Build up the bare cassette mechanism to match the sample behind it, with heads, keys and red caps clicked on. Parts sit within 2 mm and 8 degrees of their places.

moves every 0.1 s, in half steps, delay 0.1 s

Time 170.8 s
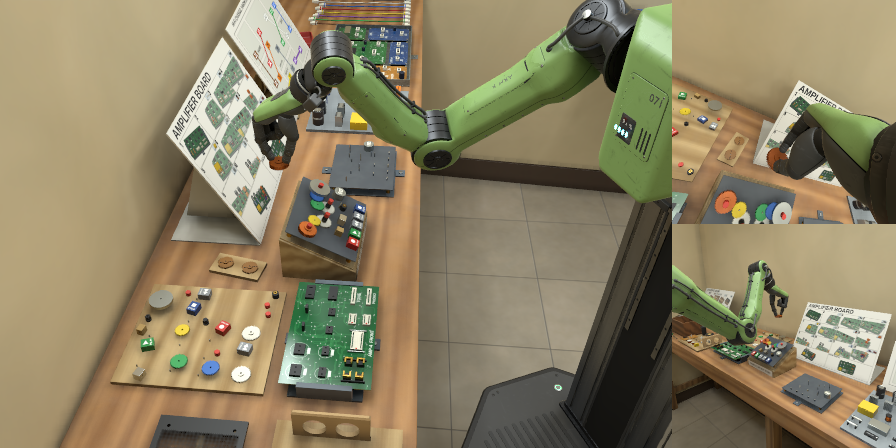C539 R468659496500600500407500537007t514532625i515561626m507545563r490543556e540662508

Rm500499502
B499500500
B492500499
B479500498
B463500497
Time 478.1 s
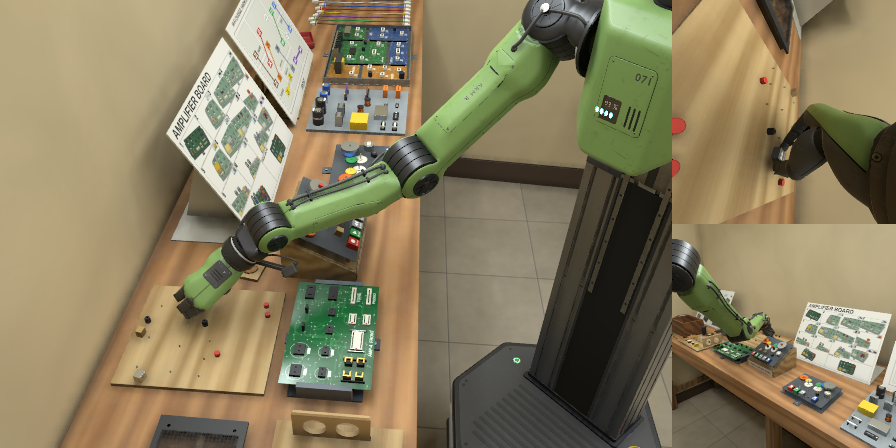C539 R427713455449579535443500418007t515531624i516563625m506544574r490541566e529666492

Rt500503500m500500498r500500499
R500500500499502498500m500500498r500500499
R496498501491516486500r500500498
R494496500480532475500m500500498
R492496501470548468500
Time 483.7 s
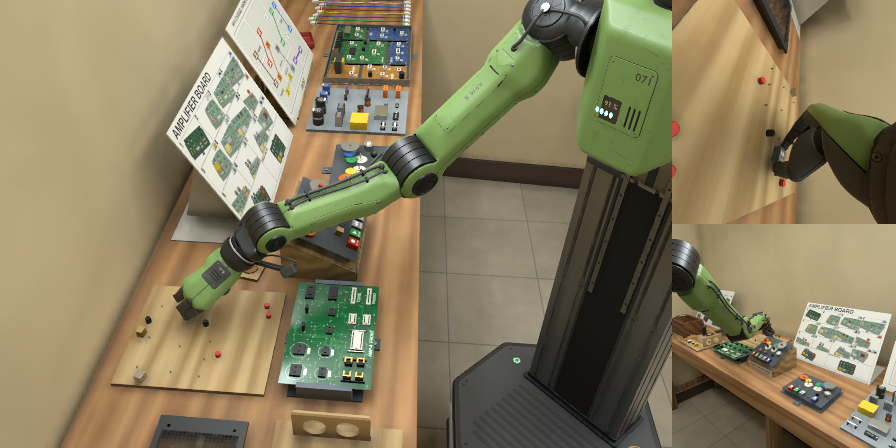C539 R427714455452580535441500419010t515529624i515565625m506544573r490540565e528665491

R492496501473544472500m500500498
R492498503468552469500
R493498505465556472500
R494498506462560477500
R494500506462560482500
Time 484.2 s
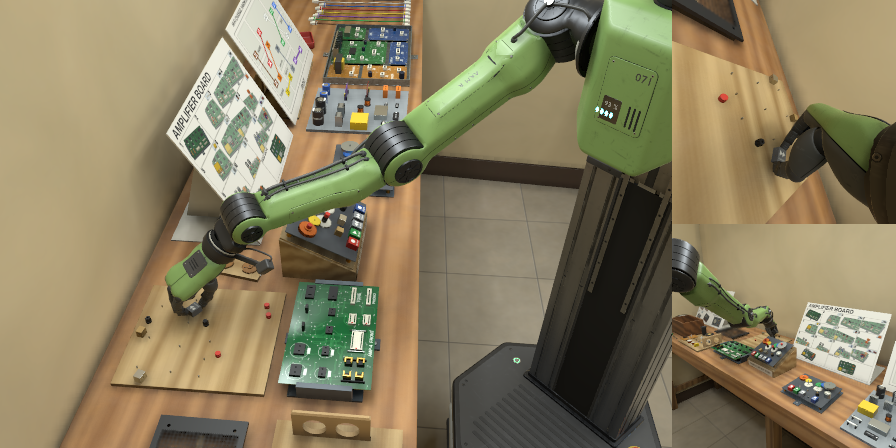C539 R427713455489597520411499455010t515529624i515564625m506544571r490540563e519653486

R496500508461560486500
R498500507465554491500
R500502506470546494500i500498500
R501502504482528498500t500501500i500499500
Rt500499500i500501500
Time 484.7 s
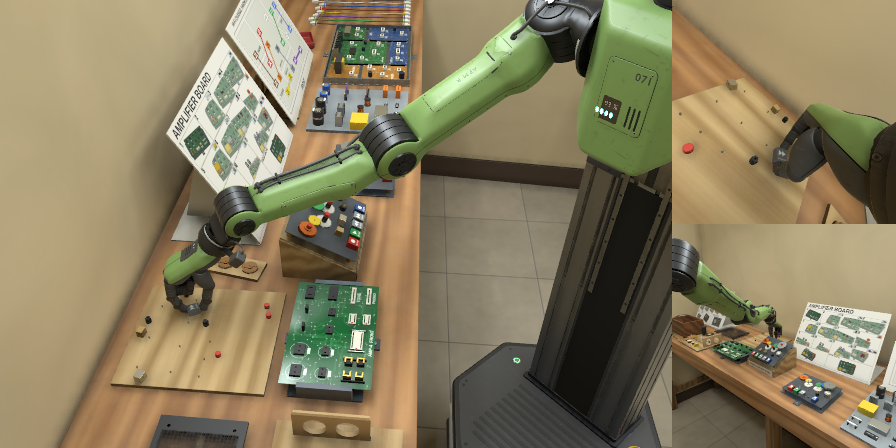C539 R427713455500600495400500495010t515529624i515565626m506544570r490540563e518651487

R500500500t500497500i500502500
Rt500496500i500503500
R498498501500500500500i500503500
Rm500500502r500500502
hold
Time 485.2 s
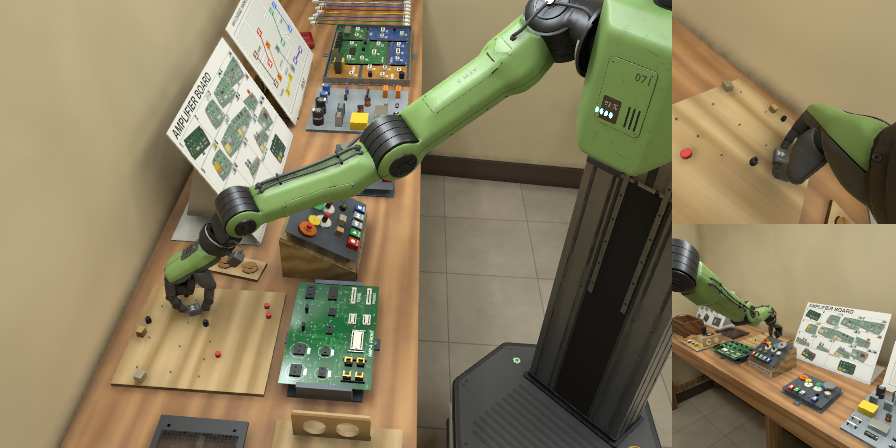C539 R427714456500600494400500497015t514526624i515568626m506544570r490540563e518652487

Ri500501500m500500502r500500503
Rt501499500m500500502
R501498497
R501488497504494501500
R502482499509488501500i500498499
R501480504513484502500t500503500i500496499m500500499r500500499
R502486506515482501500t500501500i500499500m500500501r500500501
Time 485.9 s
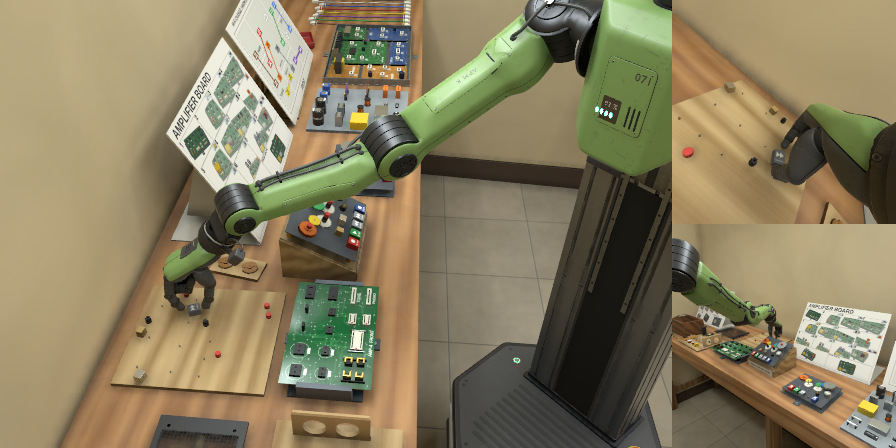C539 R427712455500600497400500493017t515525624i515569625m507544574r490540566e518652488

R499492504516478503500t500502500i500498500m499500500r500500499
R500496500516478503500t500501500m500500499r500500499
R501498497509486501500t500499500i500501500m500500501r500500501
Rt500499500i500501500m500500501r500500501
hold
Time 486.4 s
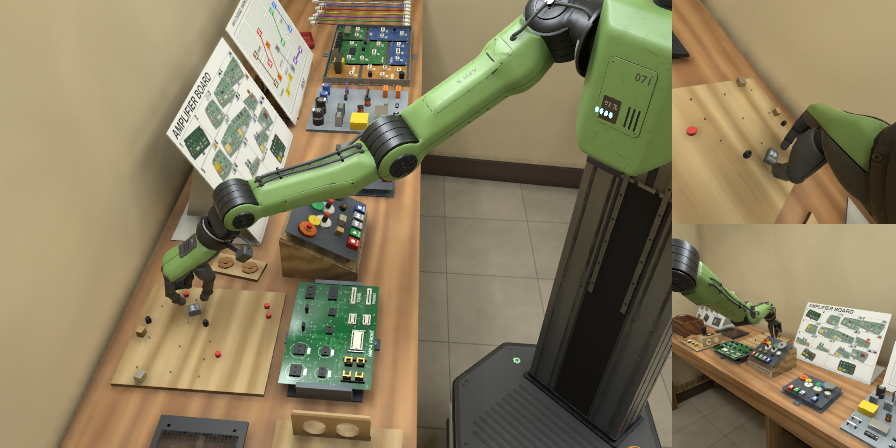C539 R427710457498600509403500477013t515527624i515567625m506543573r490540565e518652488

R500500500500500500500
R500502500
R500508494500498500500
R500514489500496500500
R499514490500496500500
R501514496
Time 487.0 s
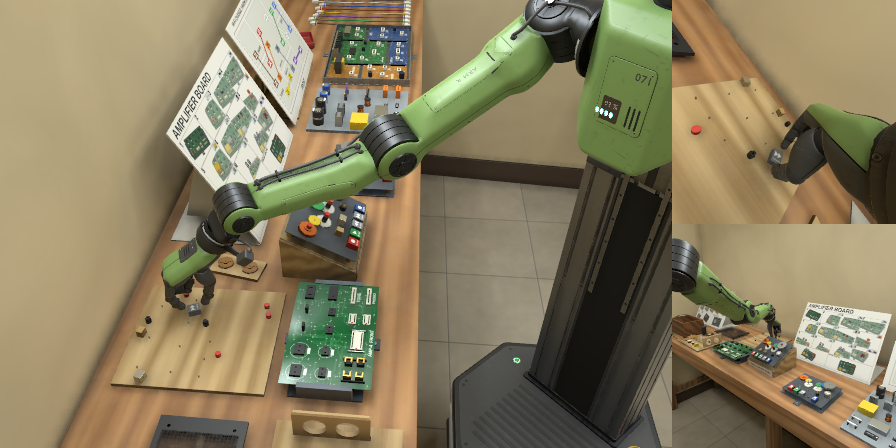C539 R427712455498600509403500475015t515526624i516568625m506543574r490540566e518651486

R499510498500498500500
R500506500
hold
R502502499
Rt500504500i500496500
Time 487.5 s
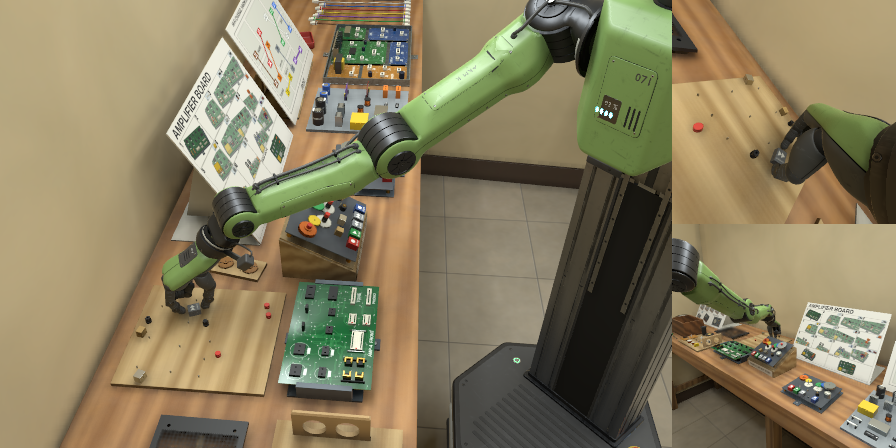C539 R427713455498600509404500474015t515526624i516568625m506543574r490540566e517650485

hold
Rt500504500
Rt500504500i500496500
Ri500496500
Rt500502499i500497499
Rt500506498i501493498m500500497r500500497
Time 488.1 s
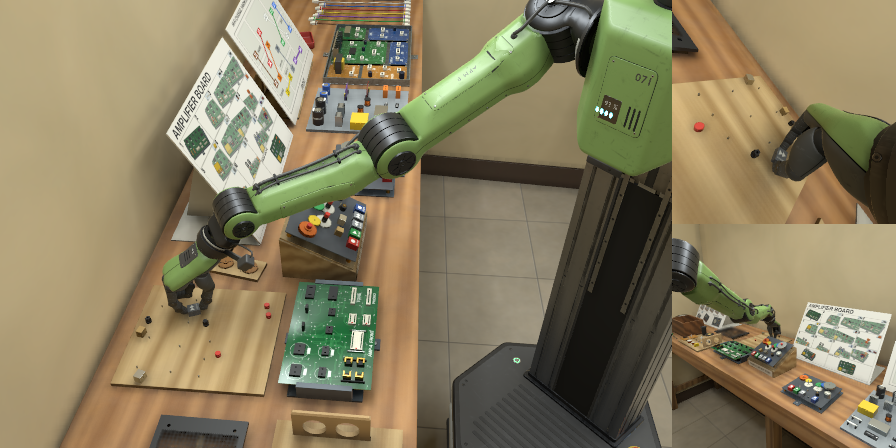C539 R427713455498600509404500474009t515530624i515564626m506543574r490540566e517650485

Rt500509497i501491497
Rm500500497r500500497
Rt501509498m500500497r500500497
Ri501491498m500500497r500500497
Rm500500497r500500497
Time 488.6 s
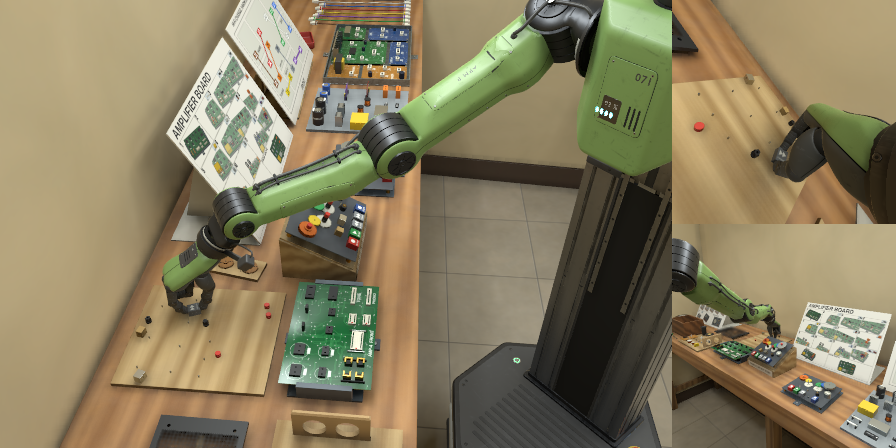C539 R427713455498600509404500474008t515530624i515563625m506544570r490540561e517650485

hold
R500498500m500500497r500501497
R500496500
R500490500
R500484500500502500500m500500497r500501498
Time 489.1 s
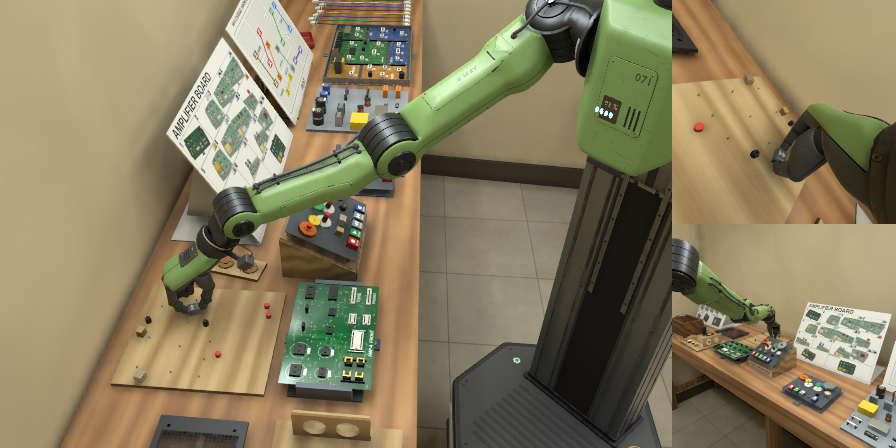C539 R427713455498600509403500474008t515530624i515563625m506544566r490541558e517650486

R500474500
R504460499500502500500
R505442496500502500500m500501499r500501499
R506424494500504500500
R507404491
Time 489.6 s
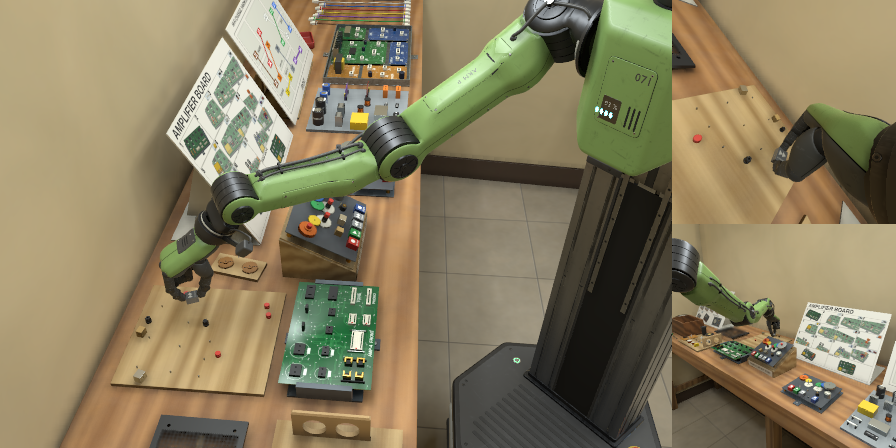C539 R427703454498600509403500476008t515530624i515563625m507544563r490543556e519652487

R513392489
R518388485
R521388482500498500500
R527390475500494500500
R535396468500490500500
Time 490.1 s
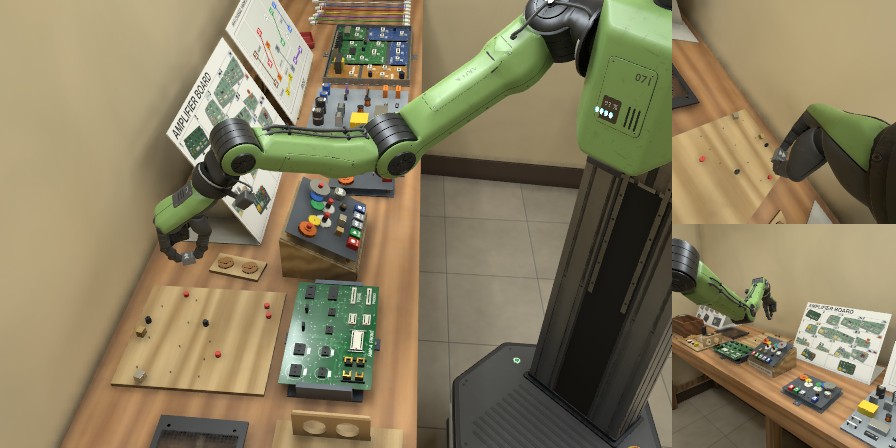C539 R432672450497600509403499475008t515530624i515563625m507545563r490543555e517650486

R546414458499486498500
R558442447501482497500
R561474444501480497500
R555498451500482500500
R538508465500488500500
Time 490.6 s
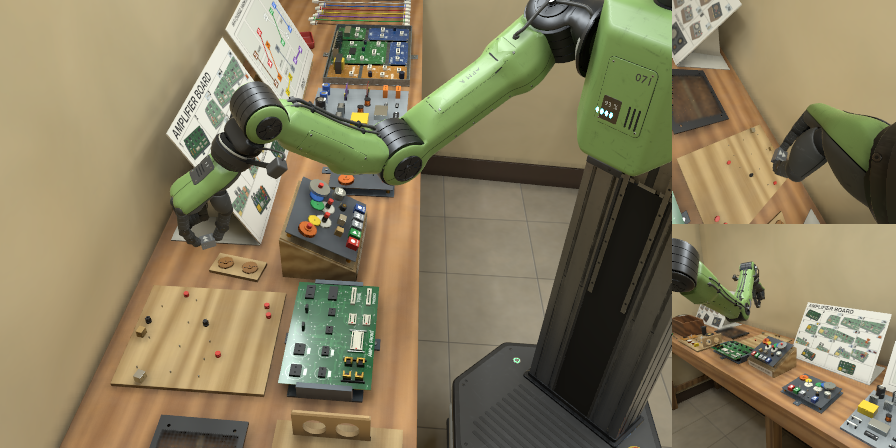C539 R444659439496600509407500462008t515530624i515563625m507545563r490543555e519649480

R519506482500494500500
hold
hold
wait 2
B499500499
B494500493
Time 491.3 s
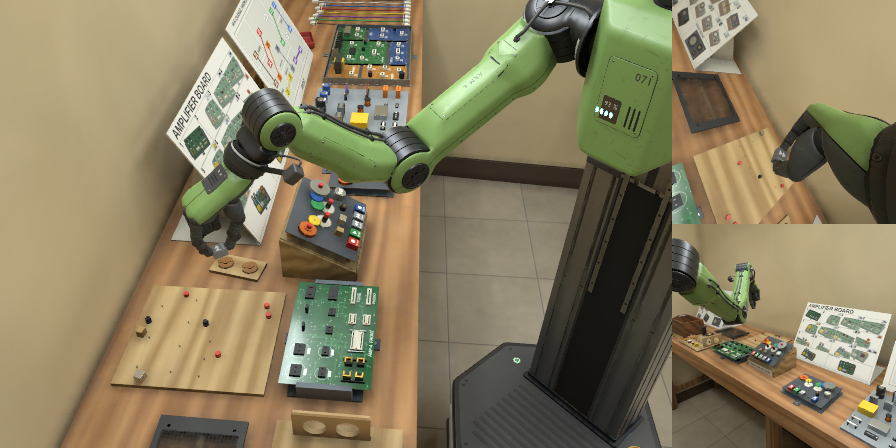C539 R448660436496600509409500458008t515530624i515563625m507545563r490543555e522652478

B484500483
R501498504500500500500 B472501474
R506494509 B460501468
B450501461
R505496502 B442501451
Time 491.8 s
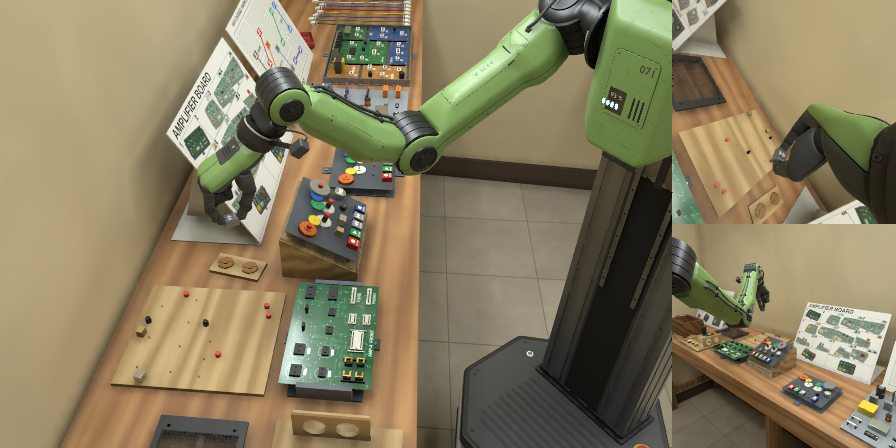C539 R452661460497600509406500467008t515530624i515563625m507545563r490543555e530652494

B436502442
B432502435
R502498503 B431502432
B432502432
B435502432
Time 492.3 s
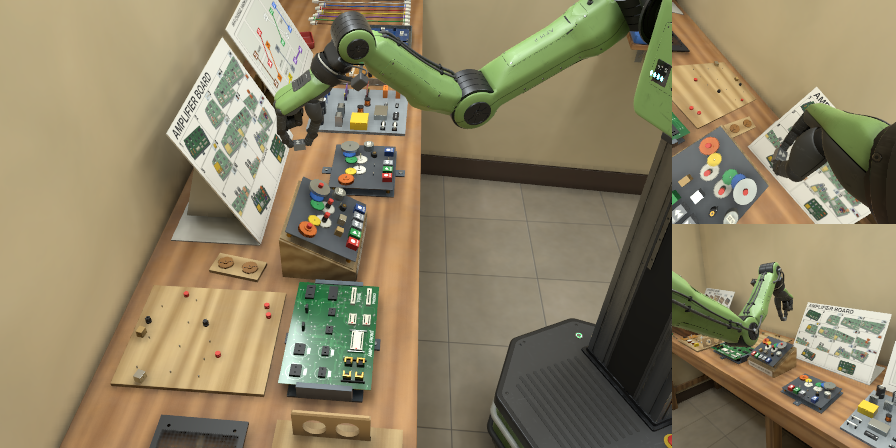C539 R484660521499600510400500491008t515530624i515563625m507545563r490543555e572652539

R499500498500500500500 B440502436
B447502443
R499502499 B456501452
B467500464
B478500476
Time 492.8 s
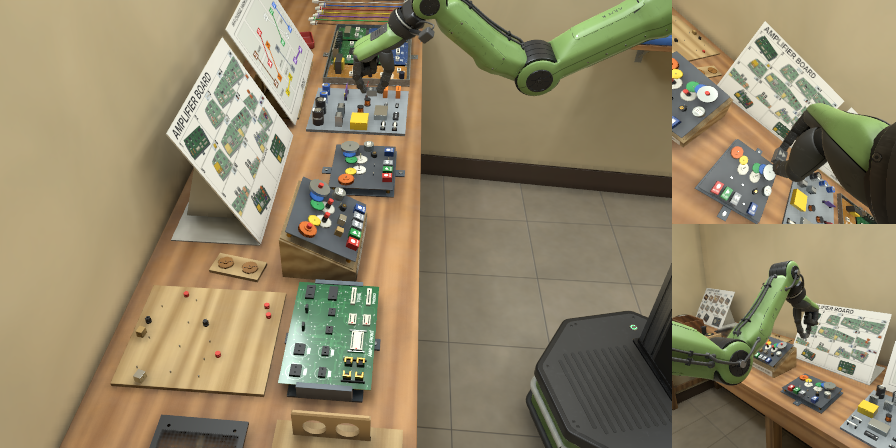C539 R519660563501600509401500511008t515530624i515563625m507545563r490543555e605652562

R492502497 B490499487
R492502497
R495502496
hold
hold
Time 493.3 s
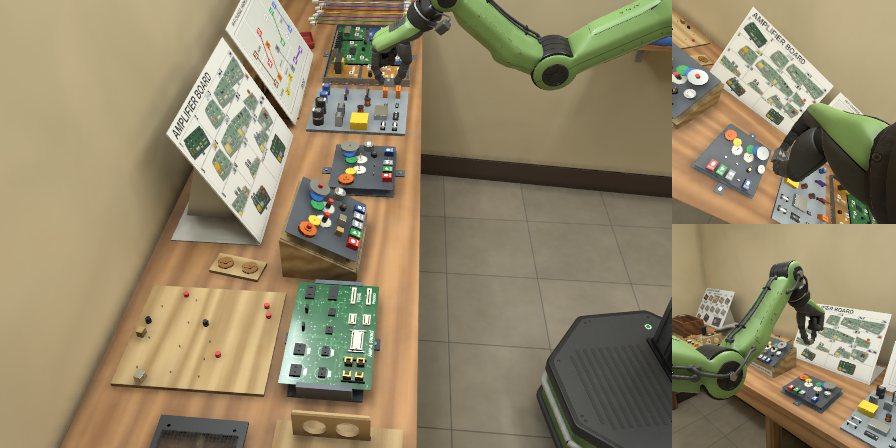C539 R523661568501600509401500514008t515530624i515563625m507545563r490543555e608652564

hold
hold
hold
hold
hold
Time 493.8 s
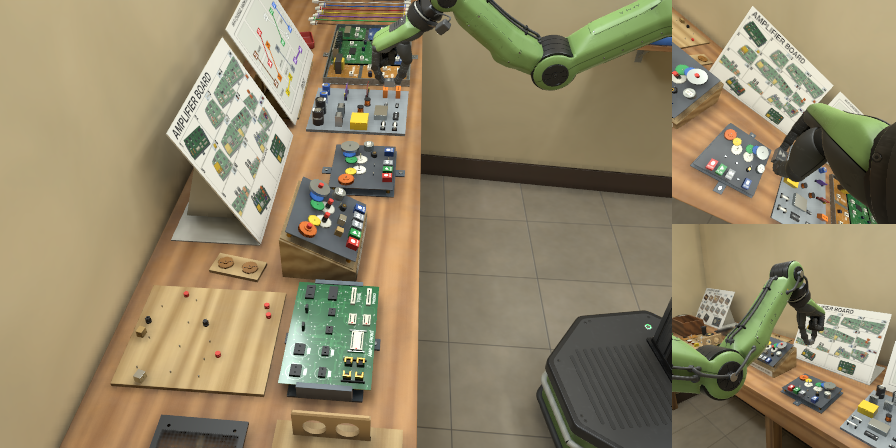C539 R524661568501600509401500514008t515530624i515563625m507545563r490543555e608652564

R499506502 B500500500
R496520505
R496546505500502500500
R499568504
R499584502
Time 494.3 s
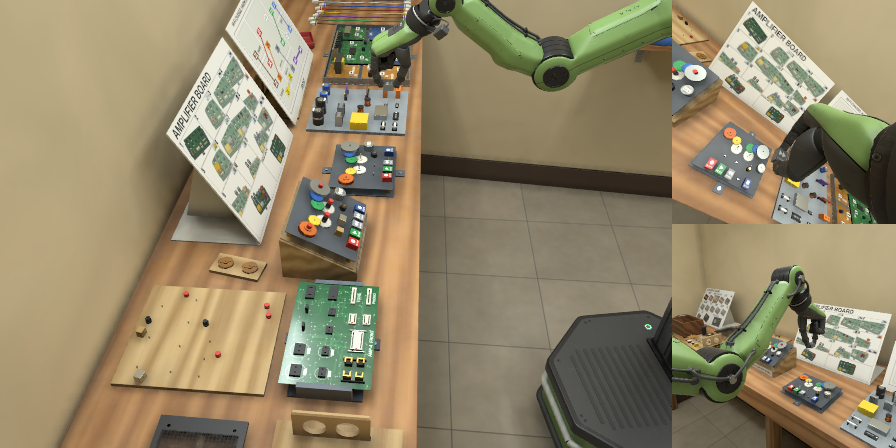C539 R523667569502600509401500515008t515530624i515563625m507545563r490543555e611655564

R499592502
R500594500t500509498i502490497
R500592500500498500500
R500578500
R500564500
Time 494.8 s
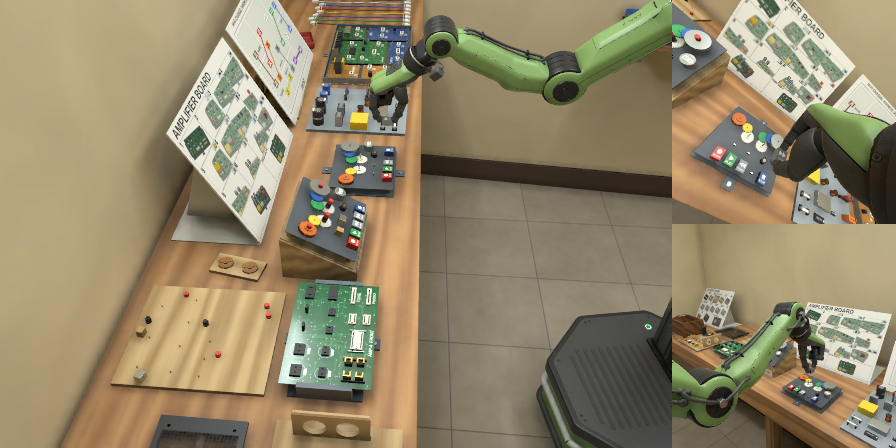C539 R523688570502600509401500515009t515530624i516562625m507545563r490543555e616662564

R500546500
R500532500500498500500
R500516500
hold
hold
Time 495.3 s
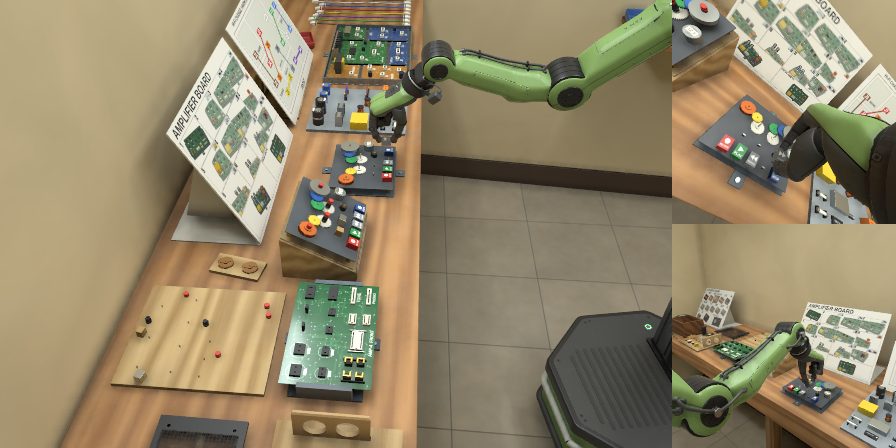C539 R523699570502600509401500514009t515530624i516562625m507545563r490543555e618665564

hold
R506508499
R510518497
R510530497
R507536498500498500500
R504534498
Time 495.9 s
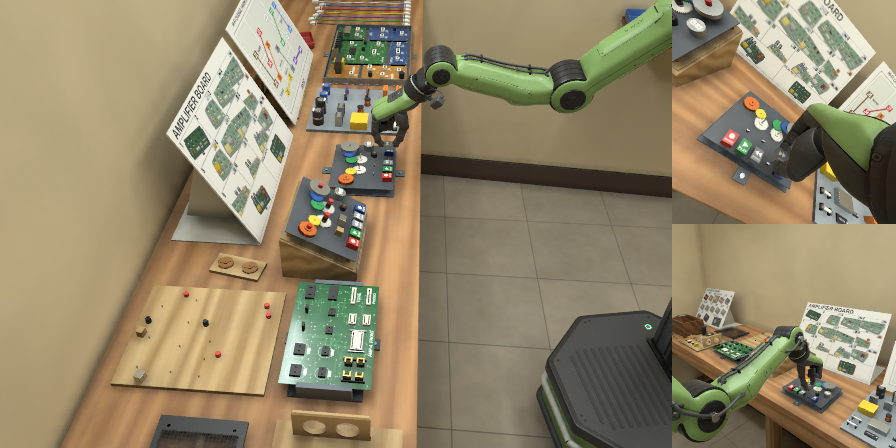C539 R525703569502600509401500513009t515530624i516562625m507545563r490543555e621667564

R501524498
R500512500
hold
hold
Rt502509498i501491497
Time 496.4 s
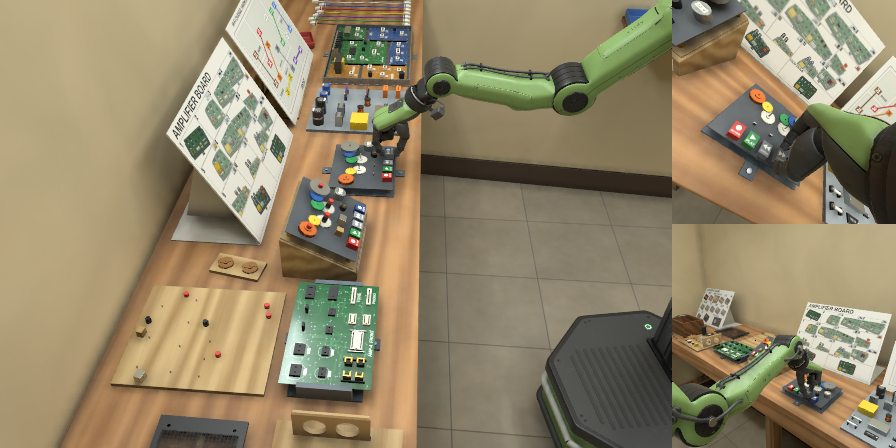C539 R525708569502600509401501513009t515530624i516562625m507545563r490543555e621668563

hold
R500502500
R499504502
R499506502
R499508502
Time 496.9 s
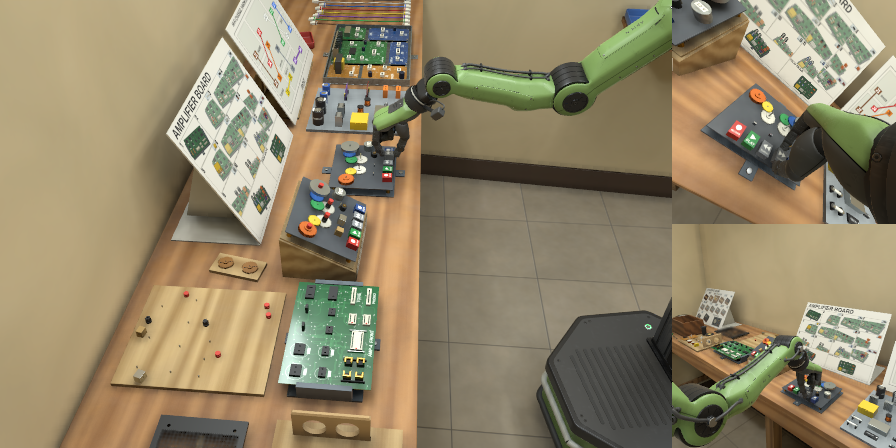C539 R525708569502600509401500513009t516530624i516562625m507545563r490543555e621667563

hold
R500506500
hold
hold
hold
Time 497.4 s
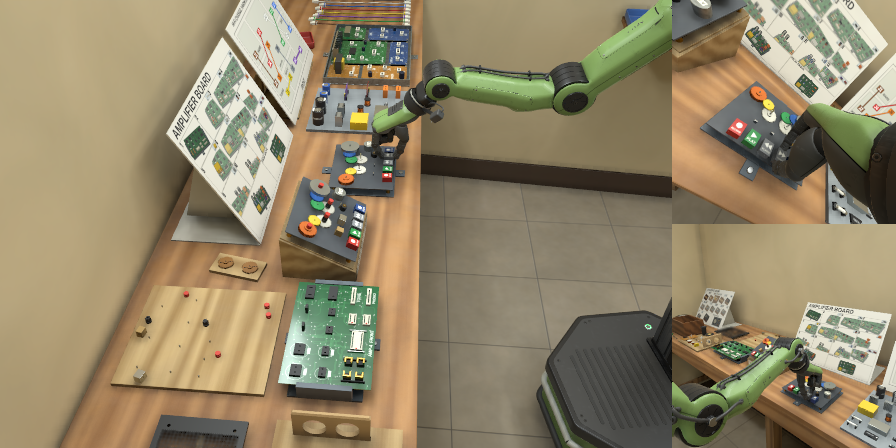C539 R525710570502600509401501513009t516530624i516562625m507545563r490543555e621668563

R500500500t501513496i502489496
R500502500t501510497i501491497
Rt500503499i500497499
Rt500499500i500501500
Rt500497500i500502500
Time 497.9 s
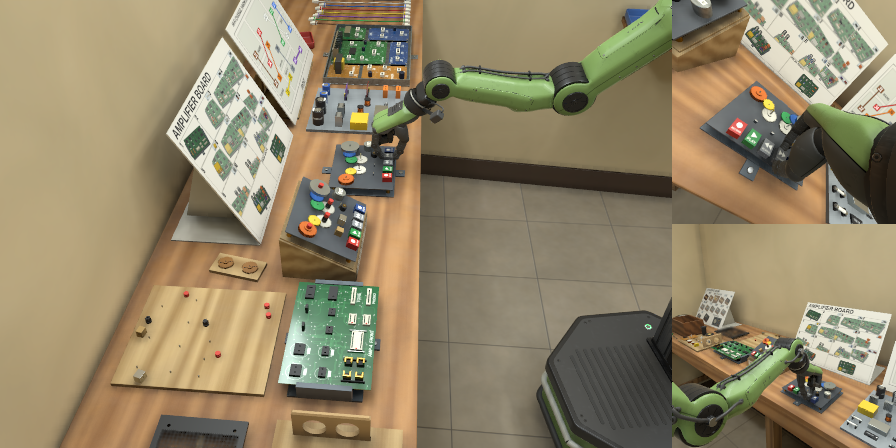C539 R525710570502600509401500513009t516529624i515563625m507545563r490543555e621668563

Rt500496500i500503500
Rt500497500
Ri500502500m500499502r500499502
Ri500502500m500499506r500499505
R500498500m500498507r500499506
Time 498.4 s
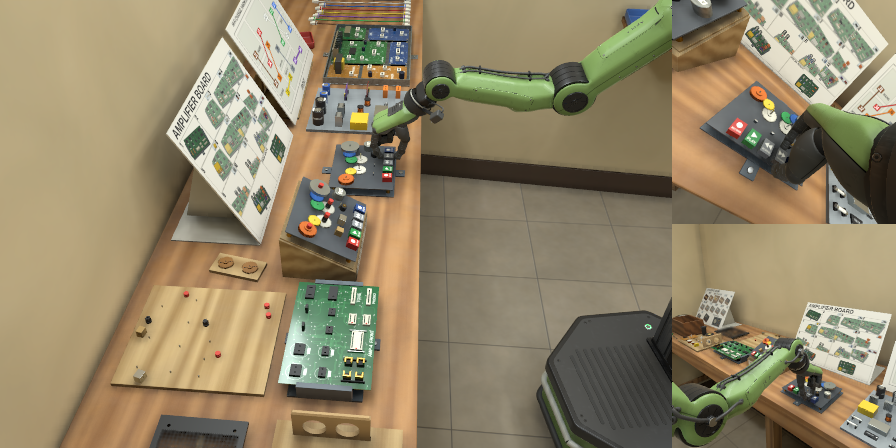C539 R525710570502600509401500513015t515526624i515566625m507544564r490542556e621668563

R500492500m500499507r500499505
R500486500m500500505r500499505
R500482500r500499504
R500484500t500504500i500498500m500501503r500499504
R500488500t500505500i500497500
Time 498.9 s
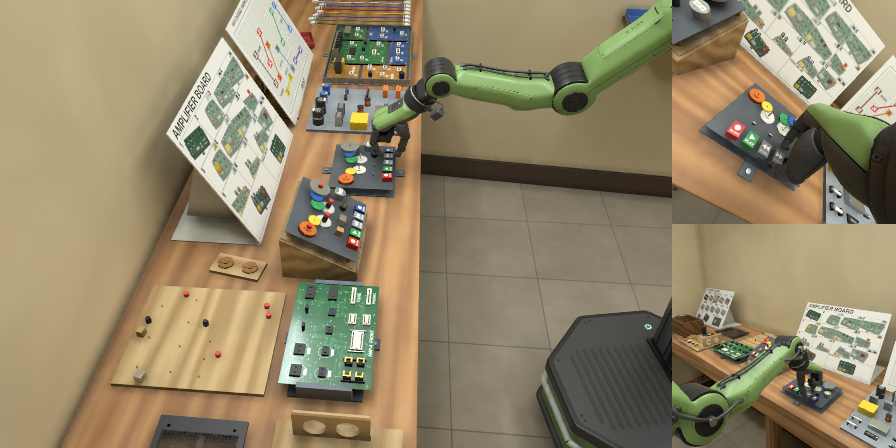C539 R525707570502600509401500513015t515525624i516568625m507543573r490541565e621667564

hold
Rt500504500i500497500
Rt500503500i500497500
Rt500503500i500497500
Rt499504500i500497500
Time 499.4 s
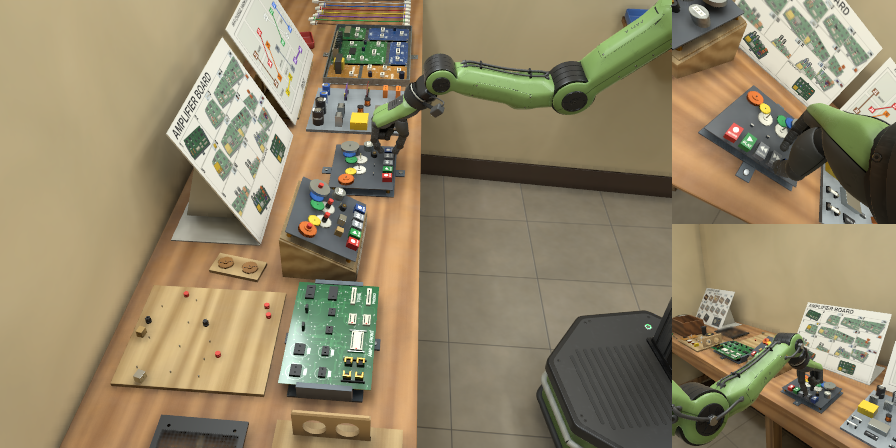C539 R525706570502600510401500513007t516532624i516563625m507544575r490540566e621667564

R500502500i500496500
Rt499504500
R498502499t500504500i500496500
R498504499t500504500i500496500
Rt500504500i500496500
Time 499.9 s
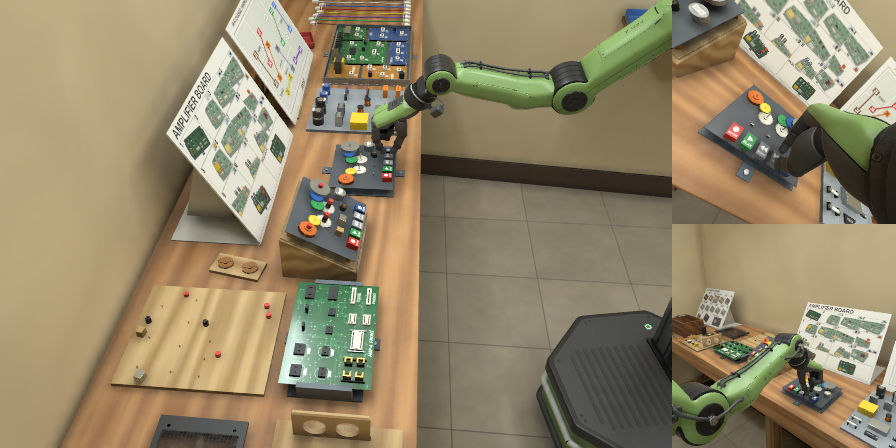C539 R524707570502600509401500513000t515537624i516558625m507544575r490540566e621667563

R500506500t500504500i500496500
R502508501t500504500i500496500
R503512500i500496500
R503516500t500503499i500498499r500500499
R503520500t501508497i501493497m500500498r500500498
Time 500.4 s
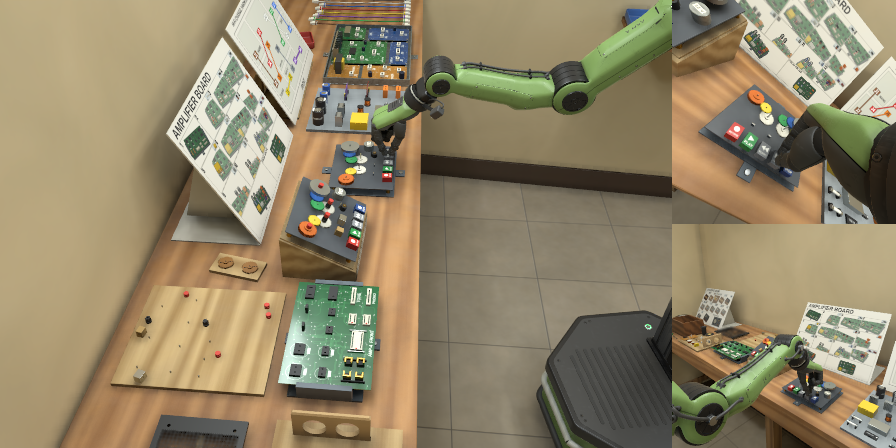C539 R525707569501600509401500513000t515540625i516554626m507544575r490540566e621667563

R504524501m500500497r500500497
R504526501r500500497
Rm500500497r500500497
hold
R503526502m500500497r500501498
R503526502500500497500
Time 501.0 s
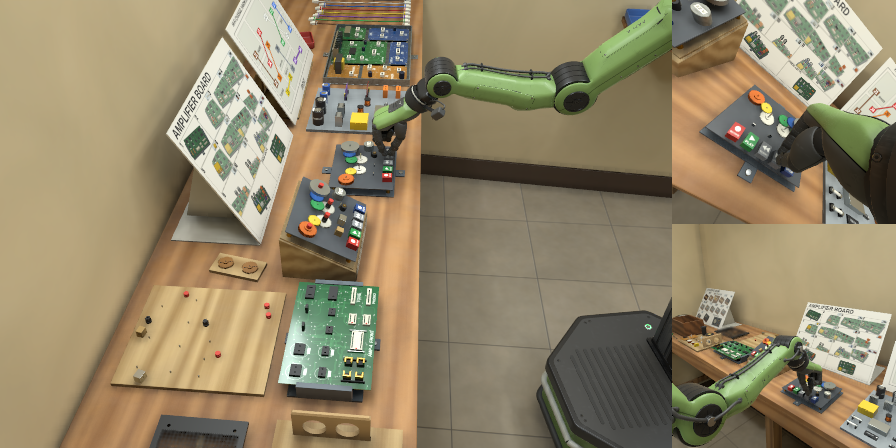C539 R525708569500600509401499513000t514542624i516555626m507544569r490541561e621667563

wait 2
R503520502
R502514501
R500508503
R500500503
R502492501
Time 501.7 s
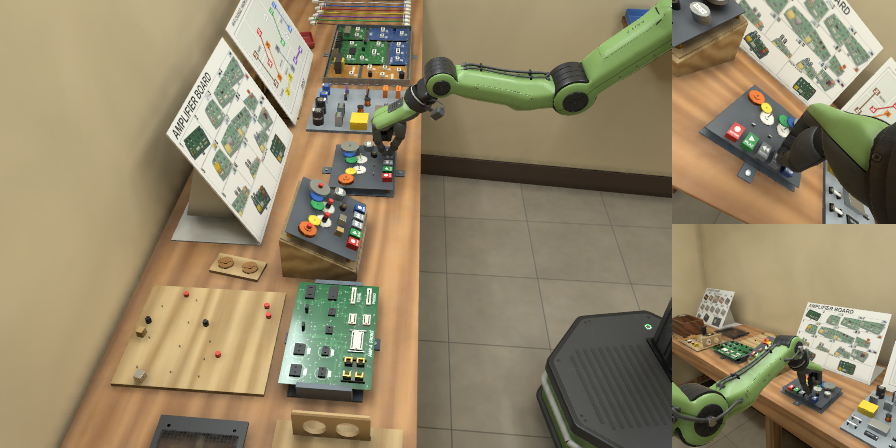C539 R524708569501600509401499513000t514543624i516554625m507544569r490541561e621667563

R502482501500502500500
R503466502t501501500i501498499m500500501r500500501
R504450505500504500500t500492501i499505500m500499503r500499503
R506430509500508500500t501487500i499510500m500499504r500499505
R510416513497512500500t500487500i498510500m500500502
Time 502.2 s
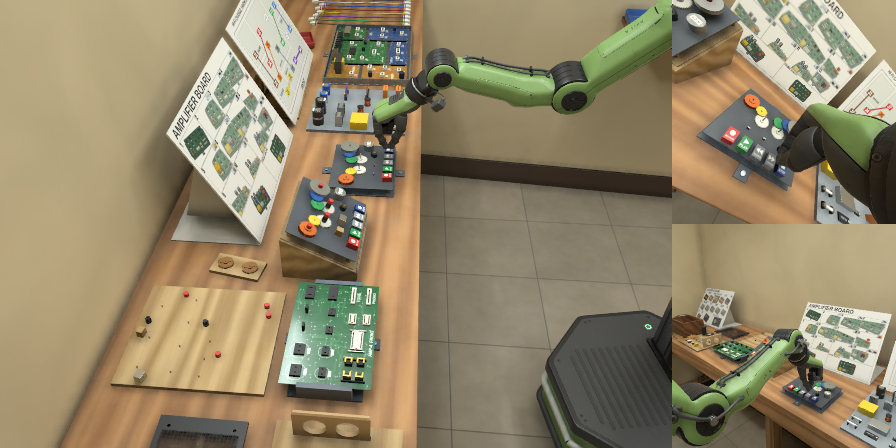C539 R525701570501600509401500514000t515541624i517555625m507543570r490541562e621667564

R515416519493522502500m500500502
R517424523488530503500m499500502
R516442525484536505500m499500502
R516458522482536507500
R516472522482536507500
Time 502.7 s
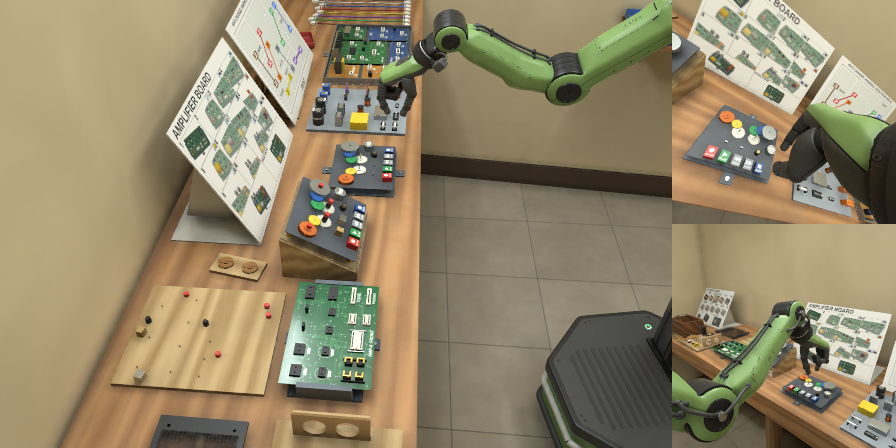C539 R529681575499600499407499538010t515529624i515564625m506543574r490540566e619664570

R516476522484536508500
R515480519483534509500
R518486519484534511500
R520490520485534513500
R521492521485534513500
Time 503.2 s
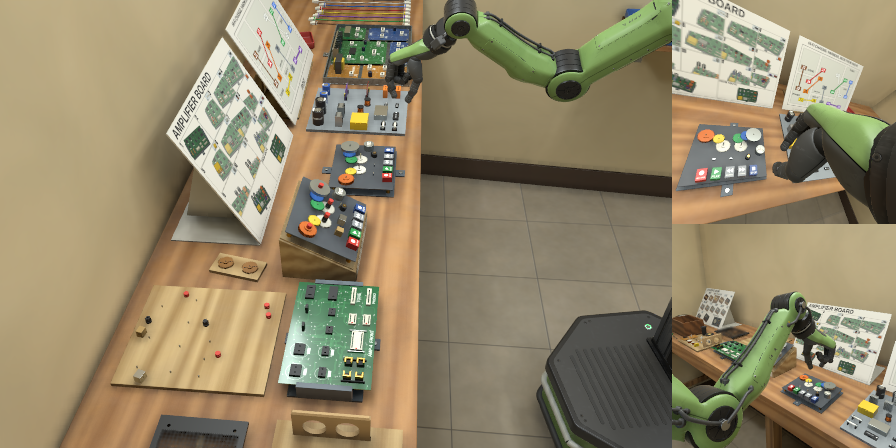C539 R532676579489599487422499562010t515528624i515565625m506543574r490540566e622665574

R521494521485534516500
R523498520484532518500
R524502521487530517500
R526502522487528517500
R529504525492524514500
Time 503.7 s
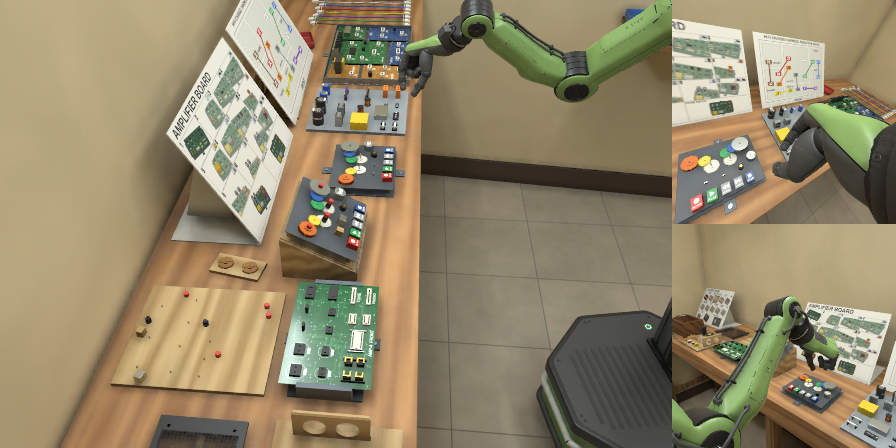C539 R537675584470593480443499582010t515528624i515565625m506543574r490540566e629669580

R529506525496520509500
R518506516496512505500
R506502505499504502500
R500500500
hold
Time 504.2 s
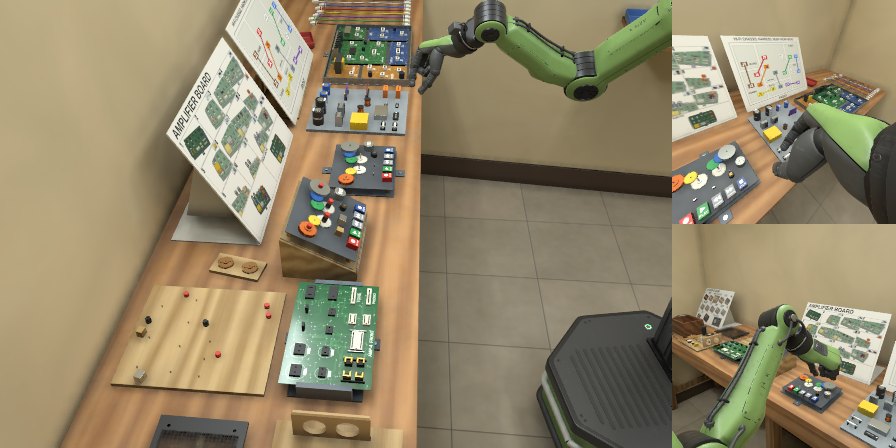C539 R542676589460590480455500589010t515528624i515565625m506543574r490540566e636672585

hold
hold
B502500502
B508500508
B518500518
B529501529
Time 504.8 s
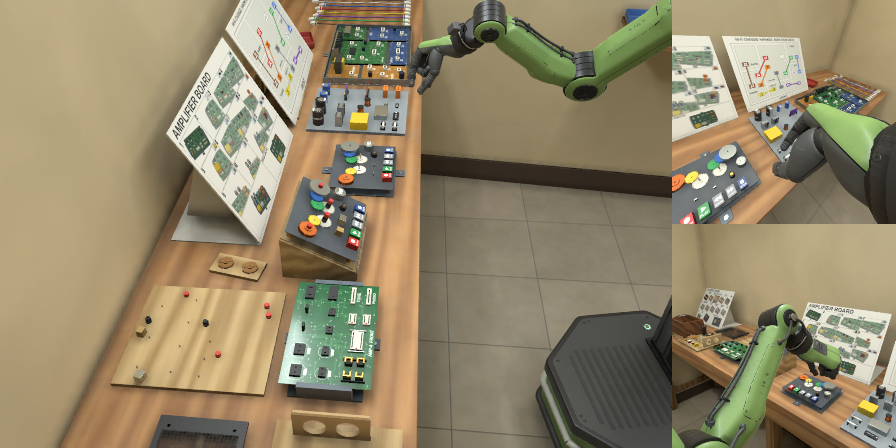C539 R540675587460590480454499589010t515528624i515565625m506543574r490540566e631672583

R492504497 B538501539
B546502547
R497500497 B553503554
B560503561
B565504564
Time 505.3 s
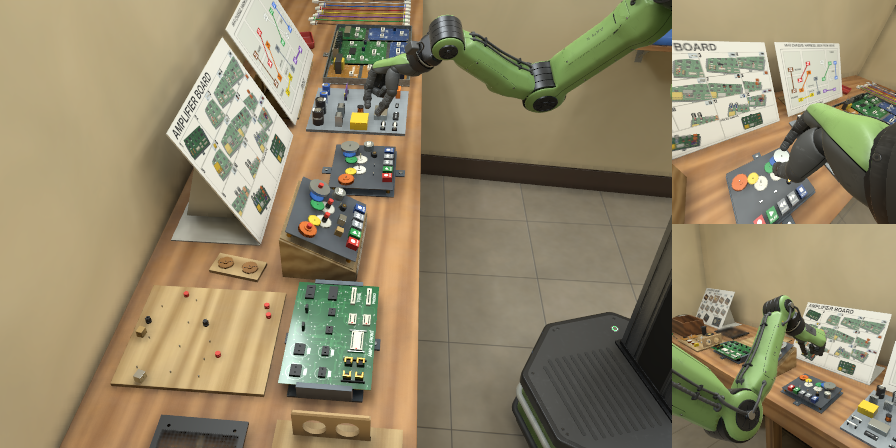C539 R507675557464590474440500580010t515528624i515565625m506543574r490540566e596671566

R497502497i501500500 B569504568
B572505572
R499500496 B573505572
Ri499500500 B573505572
B571505570
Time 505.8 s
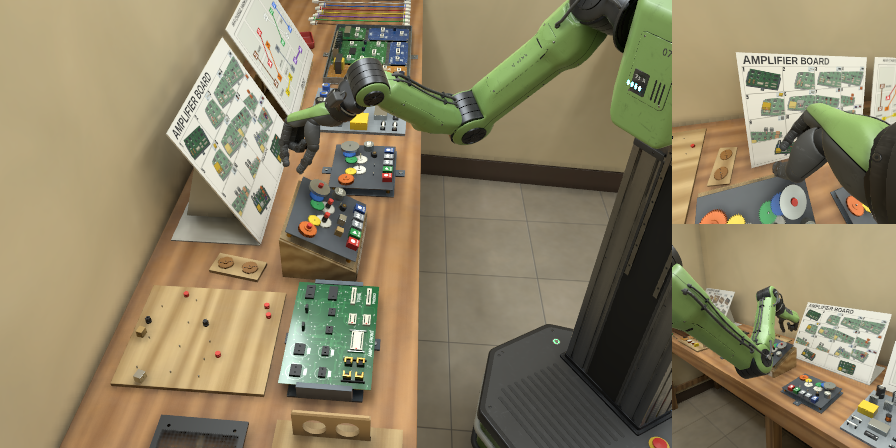C539 R469676506471590466424500564010t515528624i516564625m506543574r490540566e558671539

B569505568
B564504563
B559504556
B552503551
B544502544
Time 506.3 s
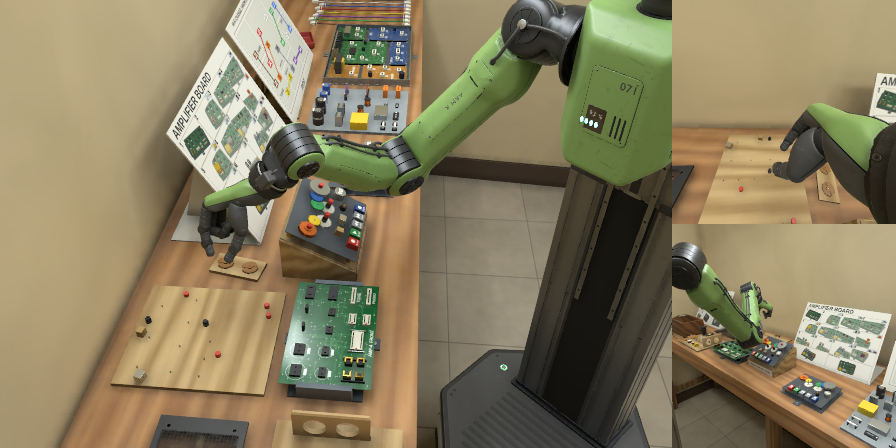C539 R443676444480590461410500545011t515528624i515564625m506543574r490540566e521671497

R503498503 B536502534
B527501526
B517501516
R503498506
R503496506
